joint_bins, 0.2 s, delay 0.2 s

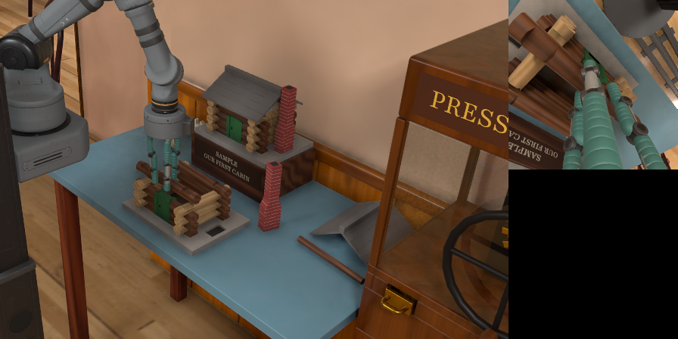R joints -65 118 41 117 -8 26 32, 325 -128 136, 0 -1 -100, -100 1 0, 39. Torso joints 862. Base. Camera -585 -1221 997, 65 57 -50, 69 -73 7

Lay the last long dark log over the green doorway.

127 128 128 128 128 127 129 58 128 128 128 128
